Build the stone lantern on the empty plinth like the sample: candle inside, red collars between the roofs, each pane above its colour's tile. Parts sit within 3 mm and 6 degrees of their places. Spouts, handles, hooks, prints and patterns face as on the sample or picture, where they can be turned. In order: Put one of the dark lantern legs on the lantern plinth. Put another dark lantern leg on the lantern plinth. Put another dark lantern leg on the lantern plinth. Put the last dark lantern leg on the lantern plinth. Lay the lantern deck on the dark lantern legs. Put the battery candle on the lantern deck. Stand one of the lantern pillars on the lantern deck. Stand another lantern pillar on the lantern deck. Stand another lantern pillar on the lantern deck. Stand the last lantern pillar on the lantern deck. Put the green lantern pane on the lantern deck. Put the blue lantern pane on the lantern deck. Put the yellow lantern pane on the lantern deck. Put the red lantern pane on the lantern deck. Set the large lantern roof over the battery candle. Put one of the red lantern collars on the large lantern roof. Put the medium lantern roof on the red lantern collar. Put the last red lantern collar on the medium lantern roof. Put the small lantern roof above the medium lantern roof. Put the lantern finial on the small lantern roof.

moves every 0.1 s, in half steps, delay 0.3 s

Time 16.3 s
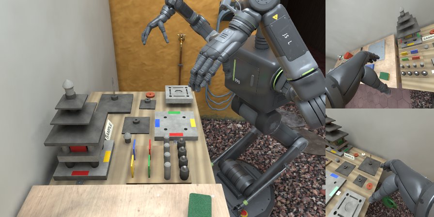C535 R489604549507591458400504492096t515488623i521606624m504606625r487607622l472604602e554603622 L531576392499600499589501545096t515512623i521394624m504394625r487393622l472396602e597585372

R506498460508486500500e450504480
R506494462510486502500e452500478
R508490464512486504500e454494476
R508488468514488504500e460488474
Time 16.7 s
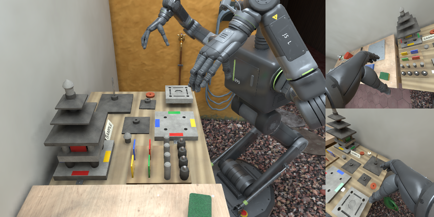C535 R490606542513591461402506482096t515488623i521606624m504606625r487607622l472604602e544608618 L531576392500600499589501545096t515512623i521394624m504394625r487393622l472396602e597585372

R508486470514490506500
R510484474514492506500
R510484478516492508500
R508482482516494508500
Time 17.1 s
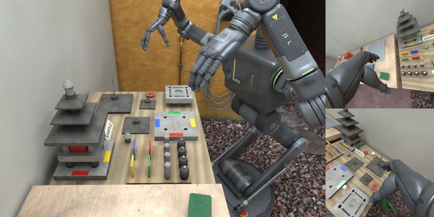C535 R491605536514594469404506474096t515488623i521606624m504606625r487607622l472604602e534607614 L531576392500600499589501545096t515512623i521394624m504394625r487393622l472396602e597584372

R508482484516496508500
R508482488516498508500
R508480492514498508500
R508482494514498506500e538428516 Le500500502
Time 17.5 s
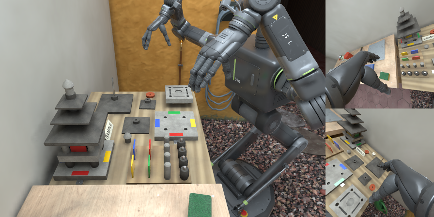C535 R492602532510597480405504469096t515488623i521606624m504606625r487607622l472604602e526605608 L531576392500600500589501545096t515512623i521394624m504394625r487393622l472396602e597584372

R508484496512500506500e546422522
R508482502512502508500e548426522
R508480506512504508500e534442512
R506480506510504506500e520458504
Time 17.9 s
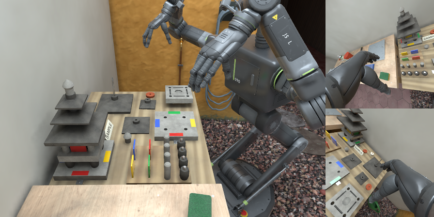C535 R493599530506599490405502468096t515488623i521606624m504606625r487607622l472604602e521601603 L531576392500600500589501545096t515512623i521394624m504394625r487393622l472396602e597584372

R506486502508502504500e506478498
R504494500e502490498
R502496500504500502500
hold
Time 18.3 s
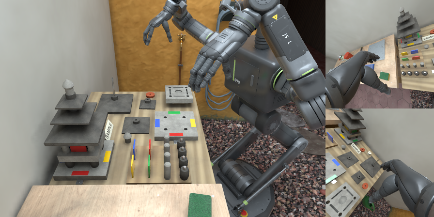C535 R494597530502600497405501469096t515488623i521606624m504606625r487607622l472604602e527590605 L531576392500600500589501545096t515512623i521394624m504394625r487393622l472396602e597585372

hold
hold
hold
R502496500
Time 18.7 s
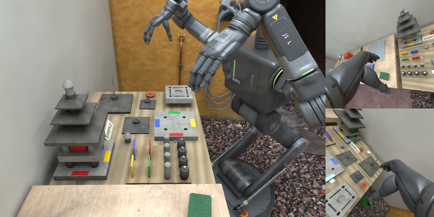C535 R494596531500600500405501469096t515488623i521606624m504606625r487607622l472604602e527588605 L531576392500600500589501545096t515512623i521394624m504394625r487393622l472396602e597585372

R504496500
R504496500
hold
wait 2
Li501500500r500508501l500501501
